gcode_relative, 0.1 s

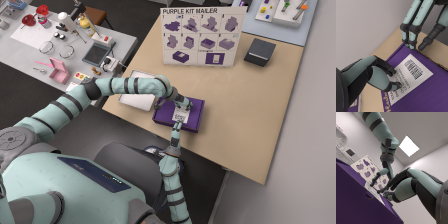R 364 -114 924, 84 10 -53, 53 7 85, 14, tips 13 26 105, 17 52 105, 3 52 105. L 454 -93 903, 0 0 -100, -22 98 0, 26, tips 12 -20 105, 18 -58 105, 3 -60 107. Base. Camera 223 -221 1623, 24 25 -94, 43 -89 -13

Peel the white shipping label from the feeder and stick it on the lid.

T1 G91 G1 X1.4 Y-7.5 Z2.7 A0.0 B0.0 C0.0 S13.7
T2 G91 G1 X-1.3 Y-0.2 Z3.5 A0.0 B0.0 C0.0 S28.1
T2 M100 (middle) -0.6 0.9 -0.6
